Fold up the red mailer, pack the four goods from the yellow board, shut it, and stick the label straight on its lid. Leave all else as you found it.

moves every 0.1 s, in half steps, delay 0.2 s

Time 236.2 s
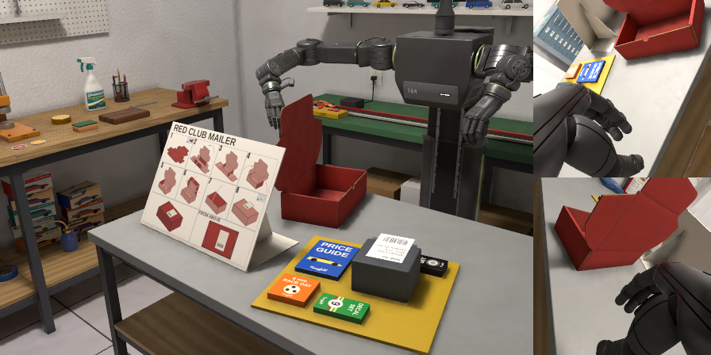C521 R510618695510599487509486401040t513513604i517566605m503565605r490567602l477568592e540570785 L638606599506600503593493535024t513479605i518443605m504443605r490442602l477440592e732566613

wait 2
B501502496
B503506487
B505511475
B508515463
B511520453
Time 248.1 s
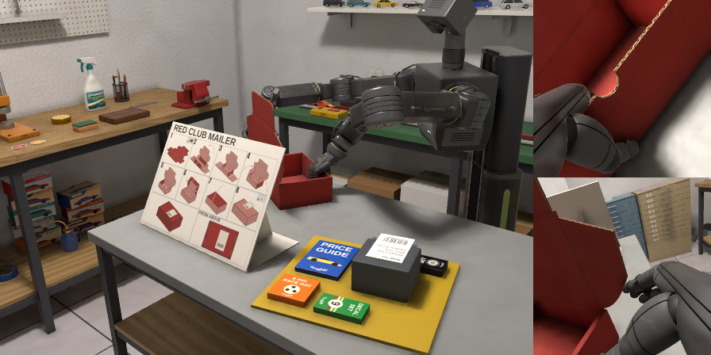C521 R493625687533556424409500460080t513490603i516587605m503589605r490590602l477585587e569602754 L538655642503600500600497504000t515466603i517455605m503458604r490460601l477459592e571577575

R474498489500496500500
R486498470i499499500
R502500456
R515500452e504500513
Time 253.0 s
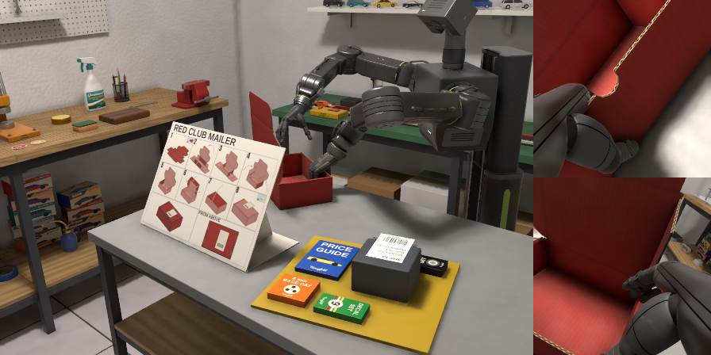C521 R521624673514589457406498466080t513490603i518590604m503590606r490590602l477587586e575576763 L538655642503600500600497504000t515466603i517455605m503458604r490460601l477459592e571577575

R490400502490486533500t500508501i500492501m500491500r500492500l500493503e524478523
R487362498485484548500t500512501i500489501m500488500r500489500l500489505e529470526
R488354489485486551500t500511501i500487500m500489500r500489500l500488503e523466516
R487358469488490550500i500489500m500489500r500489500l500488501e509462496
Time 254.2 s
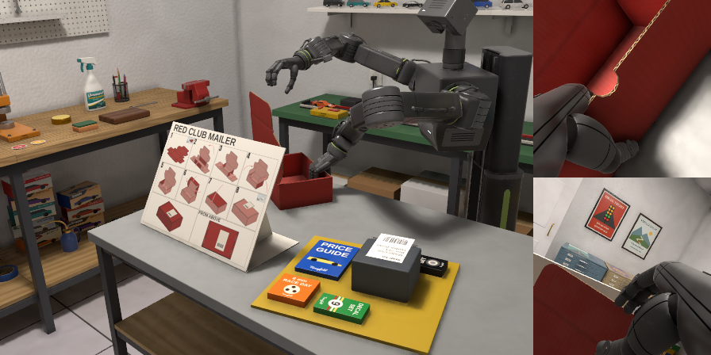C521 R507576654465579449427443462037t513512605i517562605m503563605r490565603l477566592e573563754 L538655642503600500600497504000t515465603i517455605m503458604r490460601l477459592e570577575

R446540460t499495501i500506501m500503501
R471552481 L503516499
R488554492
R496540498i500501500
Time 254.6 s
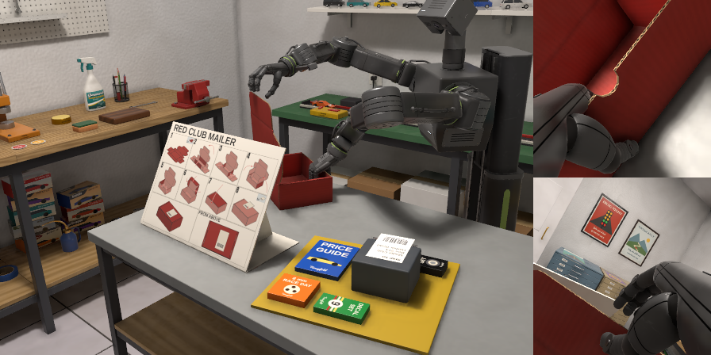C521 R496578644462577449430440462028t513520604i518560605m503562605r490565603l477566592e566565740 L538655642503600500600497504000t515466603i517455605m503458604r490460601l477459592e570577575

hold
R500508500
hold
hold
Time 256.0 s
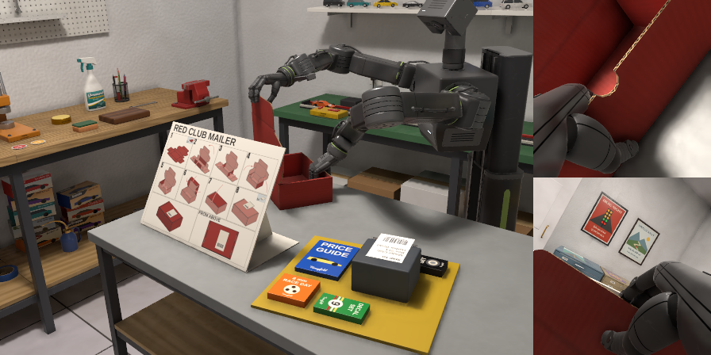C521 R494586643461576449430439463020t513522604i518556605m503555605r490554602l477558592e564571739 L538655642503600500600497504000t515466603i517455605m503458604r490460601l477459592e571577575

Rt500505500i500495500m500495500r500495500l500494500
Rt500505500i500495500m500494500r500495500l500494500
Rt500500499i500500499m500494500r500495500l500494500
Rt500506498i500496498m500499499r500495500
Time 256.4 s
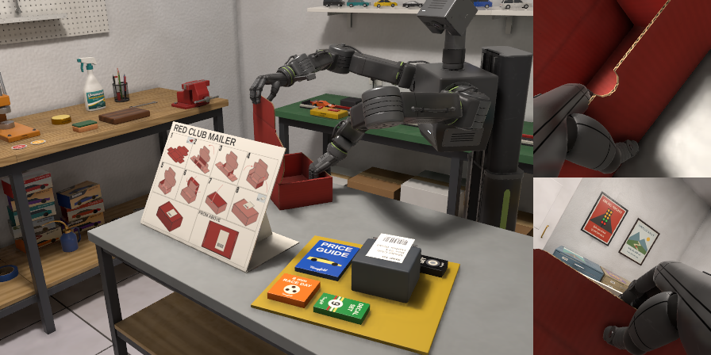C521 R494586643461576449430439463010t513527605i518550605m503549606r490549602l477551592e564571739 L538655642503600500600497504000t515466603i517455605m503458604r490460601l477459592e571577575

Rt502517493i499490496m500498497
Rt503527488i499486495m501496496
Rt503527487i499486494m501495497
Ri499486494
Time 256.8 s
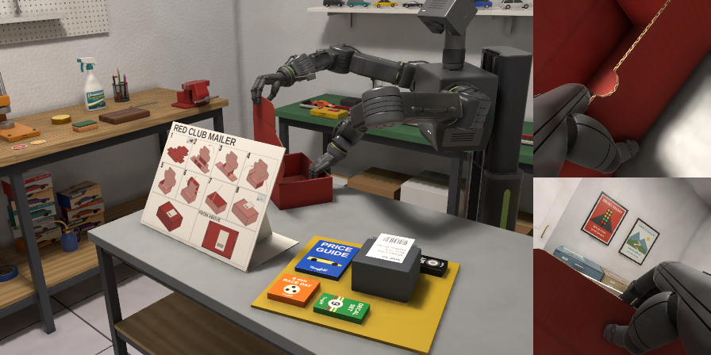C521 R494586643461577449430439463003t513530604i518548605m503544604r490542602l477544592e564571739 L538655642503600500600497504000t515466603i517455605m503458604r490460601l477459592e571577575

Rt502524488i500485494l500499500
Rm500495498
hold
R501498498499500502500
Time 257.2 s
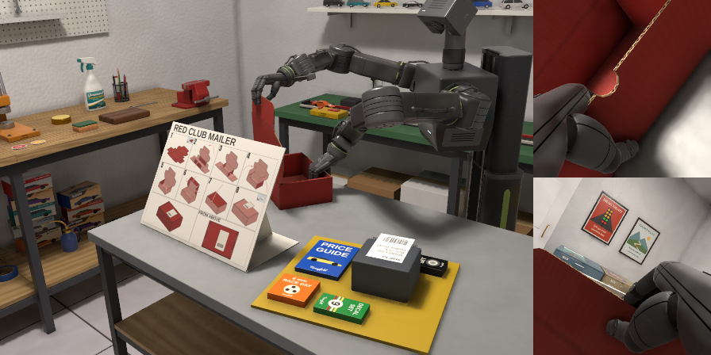C521 R495586643461577449429440463000t513533603i516547604m504543603r490542602l477544592e564571739 L538655642503600500600497504000t515466603i517455605m503458604r490460601l477459592e571577575

hold
hold
hold
hold
hold
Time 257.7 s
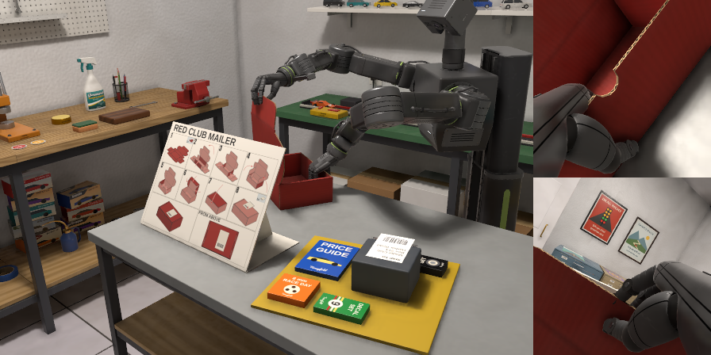C521 R494586643461577449429440464000t517532603i524545605m504541603r490542602l477543592e564571740 L537655642503600500600497505000t515465603i517455605m503458604r490460601l477459592e571577575

R504500500498500504500
R513502502499500506500t498525488i493486493
R514506503497500510500
R513514502496500516500
R503524499495498520500i492485493
R490536497493498523500
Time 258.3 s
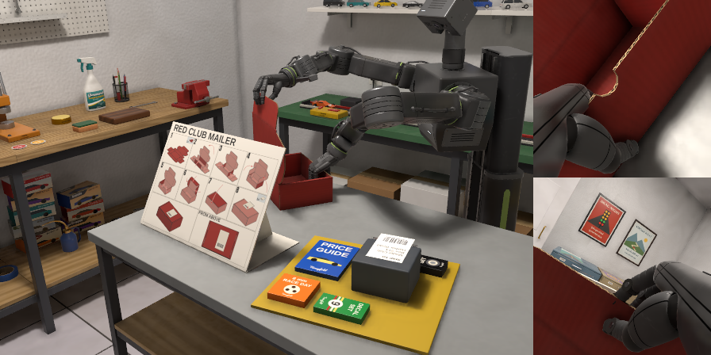C521 R496586643459575448431437464000t517532603i524545604m504541603r490542602l477543592e564573741 L537655642503600500600497505000t515465603i517455605m503458604r490460601l477459592e571577575

R481550493493500523500e490582497
R473562491493500523500t497521489i494482491m500494496e489590490
R473566491495500520500t499520489i494484493m500494497r501496498e494596486
R475568492495500518500l501498499e496596482
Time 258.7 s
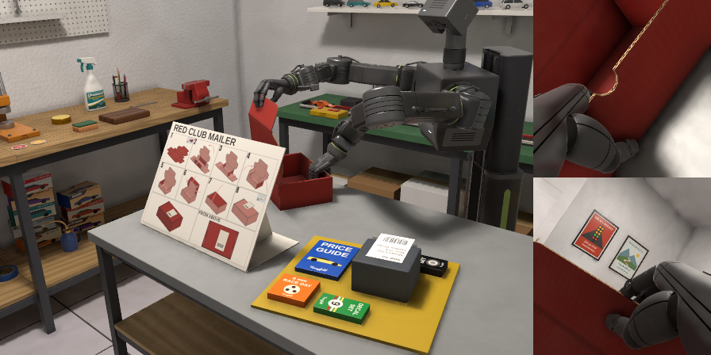C521 R495589643450567445439428467000t517538601i523549606m504545605r490543603l477543592e563582742 L538655642502600500600498505000t515465603i517454605m503457604r490460601l477459592e570577575

R483562494495500518500
R496554498492500521500
R511544501489500526500t500522488i496486494r501493497l500499500
R518540505488500532500
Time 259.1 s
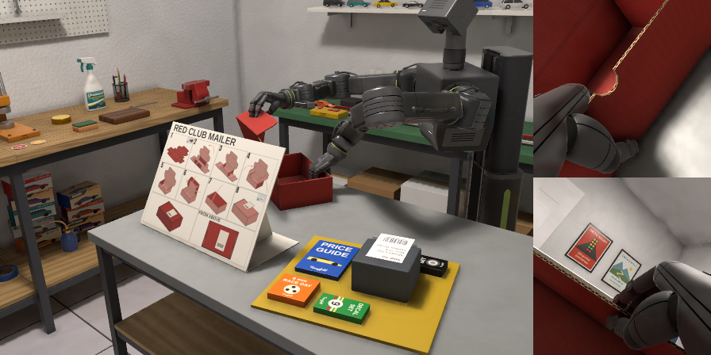C521 R491597642442559443449420469000t516536603i520547605m504548605r489546604l477543592e562596740 L537655641502600500600498504000t515465603i517454605m503457604r490460601l477459592e570577575

R518536505490500529500t501522488i497485493l501498499
R509530505494500517500
hold
hold
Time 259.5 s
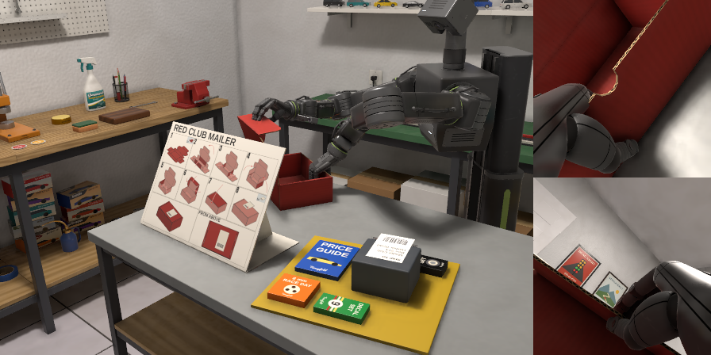C521 R494600642433545440464411473000t515536603i516548605m504549606r489548604l476544592e566615740 L538655642502600500600498504000t515465603i517454605m503457604r490460601l477459592e571577575

hold
hold
Rt500511495i501492497m500494498r500495498l501499500
Rt500500499i500499500m500499500r500499500l500499500
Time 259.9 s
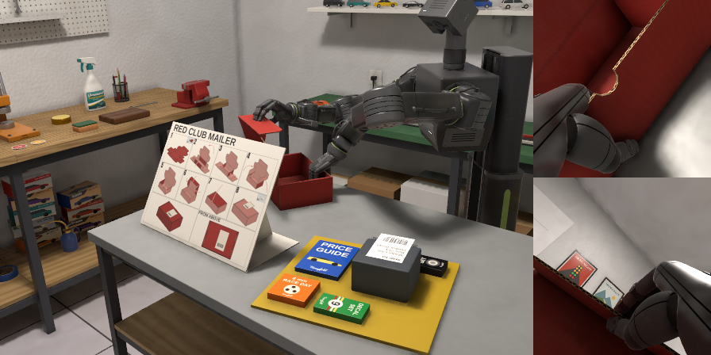C521 R494600643431541440468409475000t515536603i515548605m504550606r489548604l476543592e568619739 L538655642502600500600498504000t515465603i517454605m503457604r490460601l477459592e570577575

Rt500499500i500501500m500501500r500501500l500501500
Rt500499500i499501500m500501500r501501500l500501499
R498510499t500499500i499501499m500501499r501501499l500501499
Rt500498500i499501499m500501499r501501499l499502500
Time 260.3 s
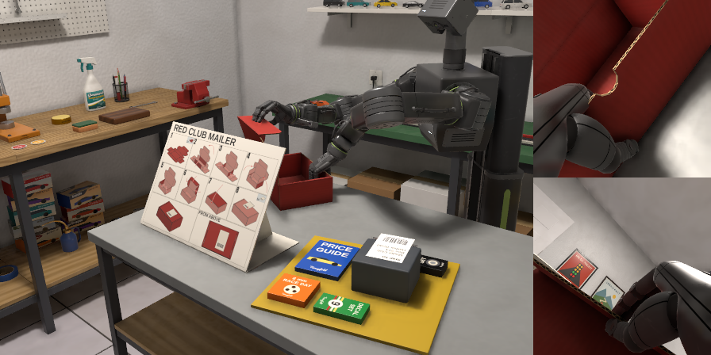C521 R494602643432541440467409475005t515533603i515551606m504552607r489551605l476545592e568619739 L537655642503600500600497504000t515465603i517454605m503457604r490460601l477459592e571577575

Rt499492501i501505499m500504499r500507498l501510500
Rt499492501i502505499m500504499r501505498l502514500
Rt499493501i502504500r501505498l502512499
Rt499496501i502501500r500502498l501504499
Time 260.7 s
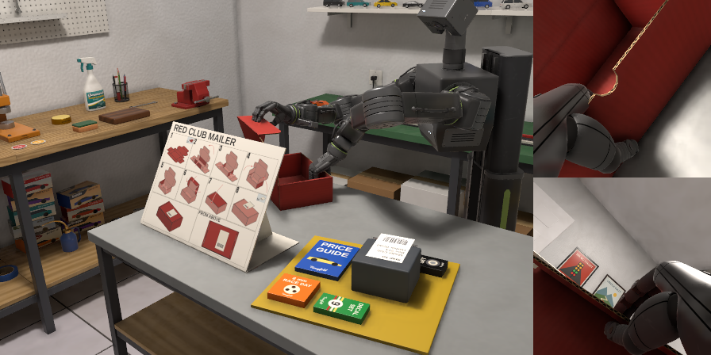C521 R494602643432542440466409475014t514529603i515555605m504556606r489556603l476552592e568619739 L537655642503600500600497504000t515465603i517454605m503457604r490460601l477459592e571577575

R509492500503500490500i502499500m499498499r500500499l500499500
R526472506508500475500i502498500r500498500
R541454512511500465500i502498500m499497500r500497501
R552446517513500462500i501498500m500497500e486360549
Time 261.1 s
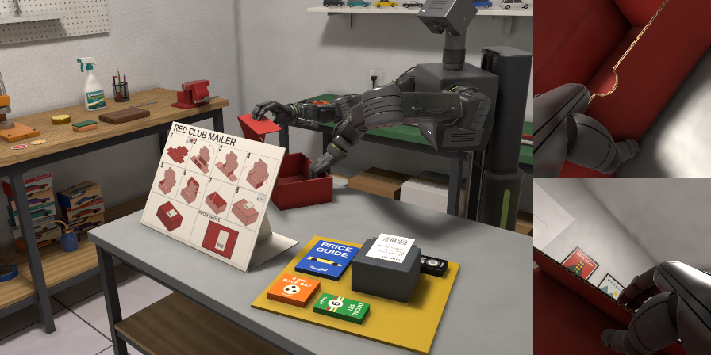C521 R494602643433543440465410475022t513523604i517559605m504559605r490559601l477559591e568618739 L537655642503600500600497504000t515465603i517454605m503457604r490460601l477459592e571577575

R556442517512500468500i500498500e496372543
R560438519510500471500m500499500 Le496504503
R558440527511498474500i499499500
R554444539511496474500
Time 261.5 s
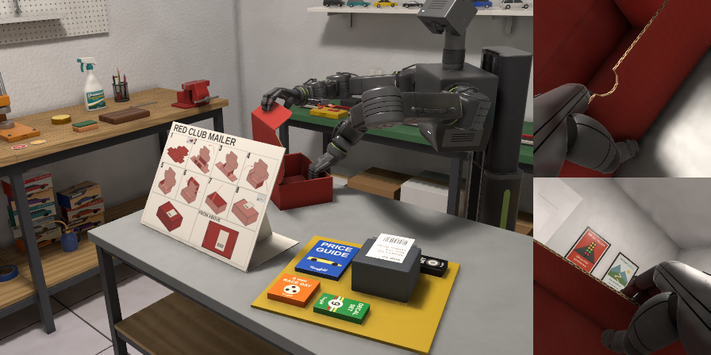C521 R503593646443560443447421469020t513523605i519556605m503555605r490556602l477558592e565598747 L537655642503600500600497504000t515465603i517454605m503458604r490460601l477459592e571577575

R546462564517490471500
R536484597523484463500
R525504624529478456500
R515516640530478454500
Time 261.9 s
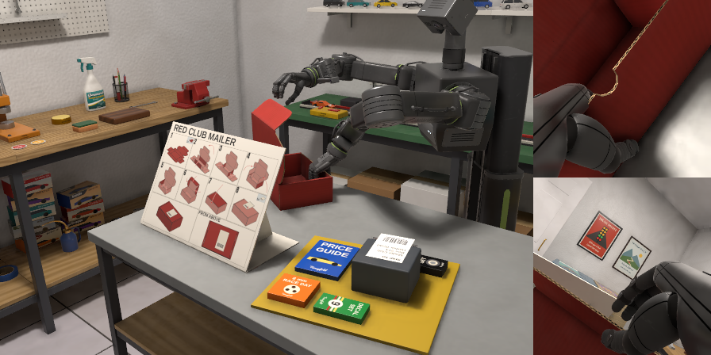C521 R513585653455572447437433462019t513523605i518555605m503555605r490556602l477558592e569581755 L537655642503600500600497504000t515465603i517454605m503458604r490460601l477459592e570576575

R504528639530476459500
R490542631529478465500
R474562622530476472500
R459576616529478479500
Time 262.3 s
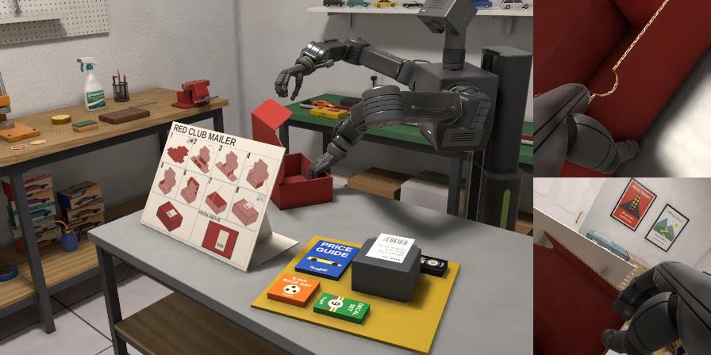C521 R516588673478587455429454447019t513523605i518555605m503555605r490556602l477558592e582569768 L537655642503600500600497504000t515465603i517454605m503458604r490460601l477459592e570576575

R450586612529478483500
R447592610527480487500
R447594610527482487500
R447594610527482487500
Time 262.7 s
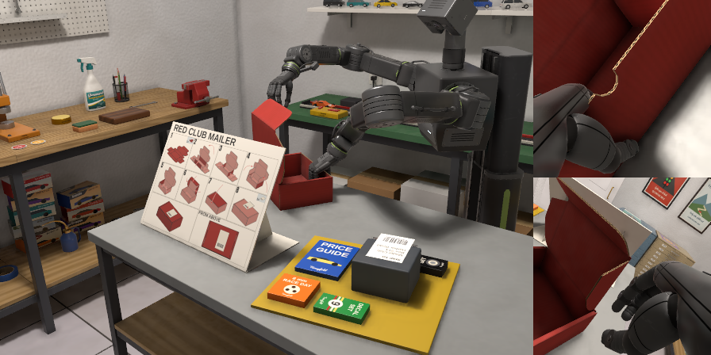C521 R510602696497595470432476430019t513523605i518555605m503555605r490556602l477558592e583576772 L537655642503600500600497504000t515465603i517454605m503458604r490460601l477459592e571576575

R457578590523486489500
R473548554
hold
hold
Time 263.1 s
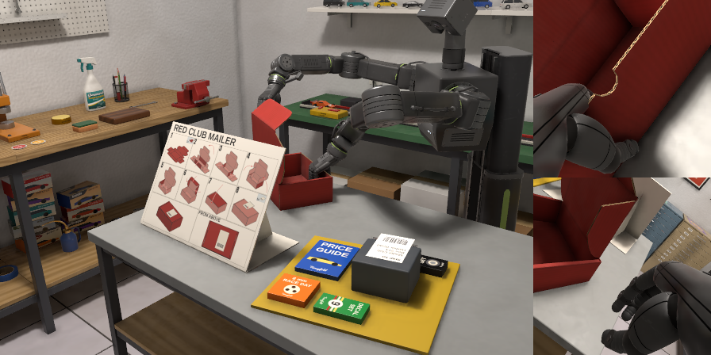C521 R503615713506598482438490422019t513523605i518555605m503555605r490556602l477558592e580582770 L537655642503600500600497505000t515465603i517454605m503458604r490460601l477459592e571576575

hold
R499500497502500501500
Lt500487495i500508497m501504499
Lt500495498i500503499m500501499
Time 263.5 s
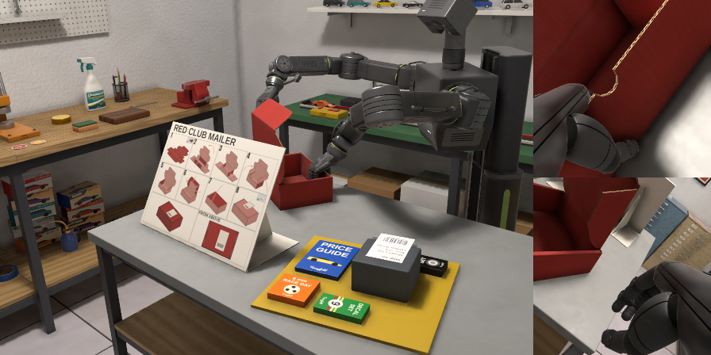C521 R502618716507599485439493421019t513523605i518555605m503555605r490556602l477558592e579583769 L537655642503600500600497504000t515465603i517454605m503458604r490460601l477459592e570576575

Lt500501500i500499500m500499500r500499500l500499500
Lt500501500i500498500r500498500l500498500
Lt500501499i500497500m500498500r500497500l500497500
Lt500501499i500496501m500497500r500497500l500497500
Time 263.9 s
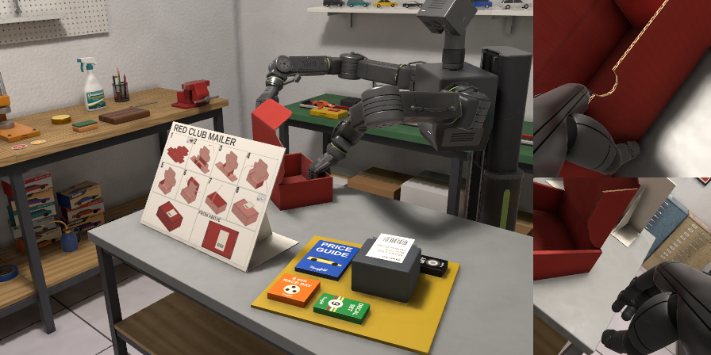C521 R501618715507599486439493421019t513523605i518555605m503555605r490556602l477558592e579583769 L537655642503600500600497505000t515467603i517455604m503457604r490460601l477459592e570576575

Lt499505500i500491502m499491501r500492500l500494500
Lt498514501i500483502m500485501r500485501l499486500
Lt498519502i501474502m500479501r500482501l499479500
Lt498520501i501467501m500473501r500480501l499480501
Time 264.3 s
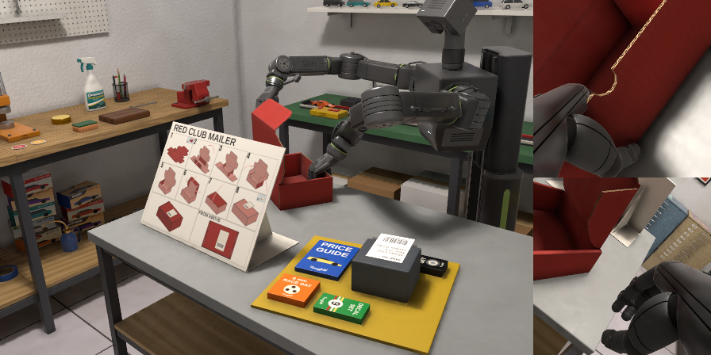C521 R501618715507599486439493421019t513523605i518555605m503555605r490556602l477558592e579583769 L537655642503600500600497505002t515469603i517454603m503455603r490456601l477455592e570577575

Lt499519501i502459499m501469500r499480500l498479499
Lt499519500i502456495m502466497r500484501l500484498
Lt500518499i502454488m502467494r500483500l501486495
Lt500513498i501466485m501471492r500485499l501489494
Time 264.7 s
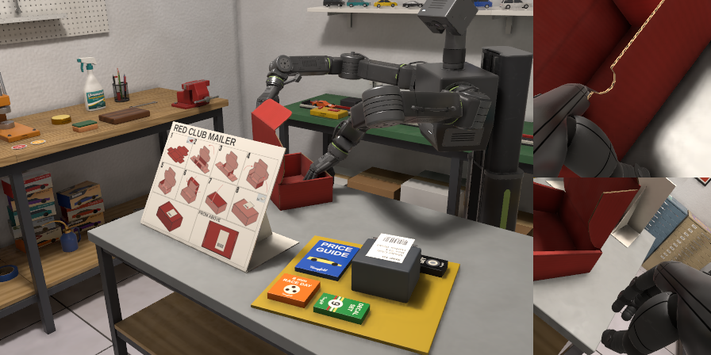C521 R502618715507599486439493421019t513523605i518555605m503555605r490556602l477558592e579583769 L538655642502600500600498504055t513495605i518430604m504424603r490429603l475426592e570577575

Li499500501m499492500r499483499
Li499513508m499509506r499481498l500494497
Li499516510m499515507r499484498
Li500512506m499512505r500489498
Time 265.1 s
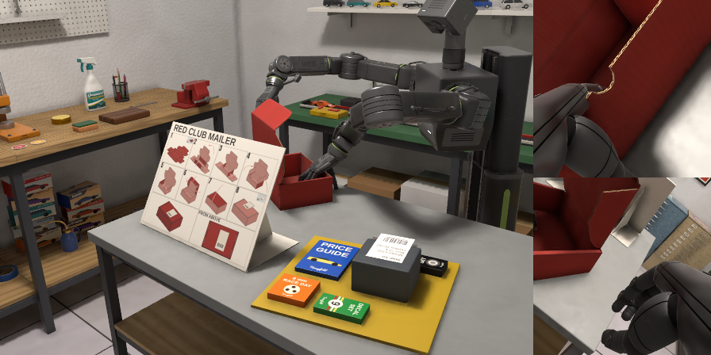C521 R501618715507599486439493421019t513523605i518555605m503555605r490556602l477558592e579583769 L538655642502600499600498505081t513510603i519392593m505393597r490420603l477416588e570577575

Li500507503m499511504r501500500
Lm499512504r500505501
Li500503501m499513504r500506501
Li500503501m499515504r500503501
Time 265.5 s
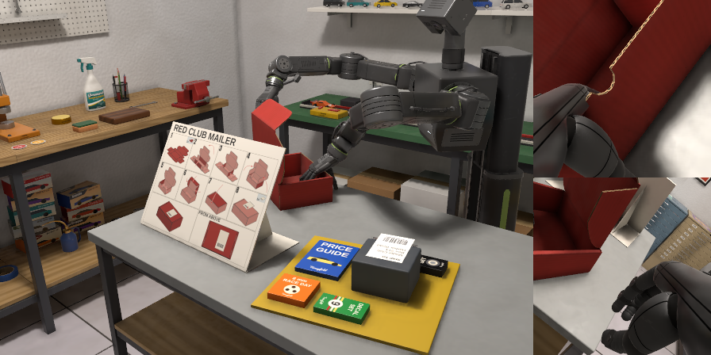C521 R501618716507599486439493421019t513523605i518555605m503555605r490556602l477558592e579583769 L537655642501600500600499505081t512511603i518409603m504402602r490405601l477413586e570577575

Lm499516504
Lm500518504
Lm500519504
Li500502501m500520504
Lm500522504
Lm500523504
Lm500523504
Lm500524504
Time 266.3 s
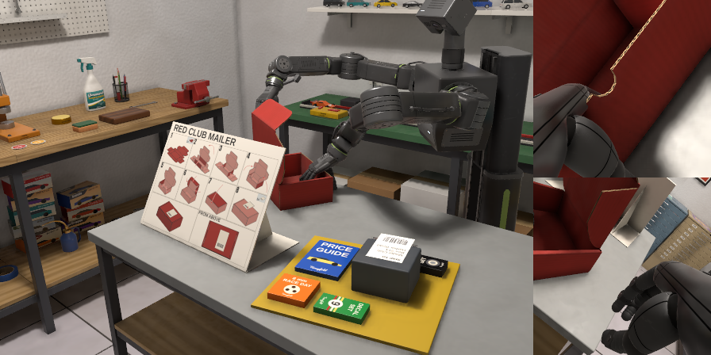C521 R501618716507599486439493421019t513523605i518555605m503555605r490556602l477558592e579583769 L537655642500600500600500504081t513511603i518412605m504405604r490410602l477412586e570577575

Li499501500m500524503
Li500499500m500525503
hold
Lm500523502
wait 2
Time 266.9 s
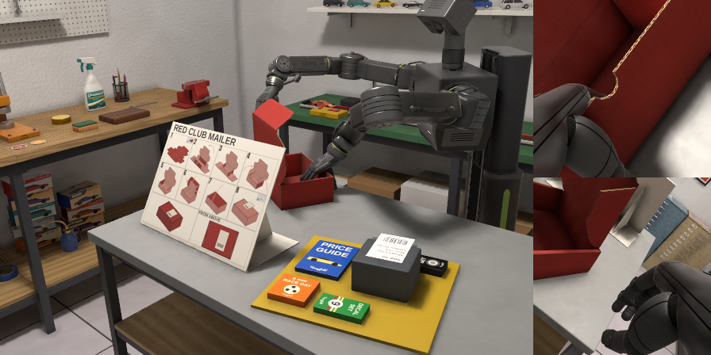C521 R501618716507599486439493421019t513523605i518555605m503555605r490556602l477558592e579583769 L537655642500600500600500504081t513511603i517412605m503410605r490410602l477412586e570577575

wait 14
L508514497
L508508497
L508498497502500492500
L510470498502502492500m500520501
R503498499 L512438499505506494500
L514396498513514496500m500496500e544442457
Re499490497 L519370494521522497500m500484499
